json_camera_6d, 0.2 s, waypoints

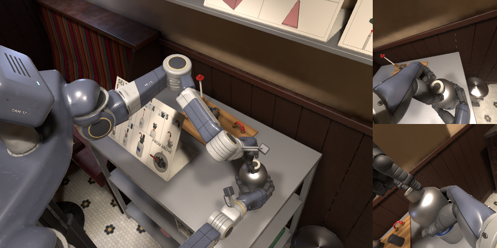R 240 196 1076, 13 -48 87, 99 -1 -15, 91, tips 15 -11 123, 22 95 125, 5 95 126, -12 95 122, -27 91 108. L 226 128 1006, 37 71 60, -36 70 -61, 31, tips 15 -15 126, 14 -79 128, 7 -44 66, -10 -42 57, -22 -41 52. Base. Camera 1902, -11 -69 -71
{"right": {"position": [0.240, 0.196, 1.076], "rotation": [-0.082, -0.880, -0.469, 0.988, -0.010, -0.154], "gripper": 0.091, "thumb": [0.015, -0.011, 0.123], "index": [0.022, 0.095, 0.125], "middle": [0.005, 0.095, 0.126], "ring": [-0.012, 0.095, 0.122], "little": [-0.027, 0.091, 0.108]}, "left": {"position": [0.226, 0.128, 1.006], "rotation": [0.860, -0.012, -0.511, -0.355, 0.704, -0.615], "gripper": 0.031, "thumb": [0.015, -0.015, 0.126], "index": [0.014, -0.079, 0.128], "middle": [0.007, -0.044, 0.066], "ring": [-0.010, -0.042, 0.057], "little": [-0.022, -0.041, 0.052]}, "base": [0.000, 0.000, 0.000]}

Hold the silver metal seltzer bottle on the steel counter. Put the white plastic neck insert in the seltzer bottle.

{"right": {"position": [0.240, 0.202, 1.082], "rotation": [-0.073, -0.884, -0.462, 0.989, -0.005, -0.146], "gripper": 0.076, "thumb": [0.008, 0.034, 0.125], "index": [0.021, 0.073, 0.125], "middle": [0.005, 0.074, 0.124], "ring": [-0.012, 0.087, 0.123], "little": [-0.027, 0.087, 0.109]}, "left": {"position": [0.227, 0.128, 1.006], "rotation": [0.860, -0.013, -0.510, -0.355, 0.704, -0.616], "gripper": 0.069, "thumb": [0.015, 0.011, 0.124], "index": [0.015, -0.105, 0.124], "middle": [0.007, -0.044, 0.072], "ring": [-0.010, -0.039, 0.064], "little": [-0.021, -0.039, 0.057]}, "base": [0.000, 0.000, 0.000]}
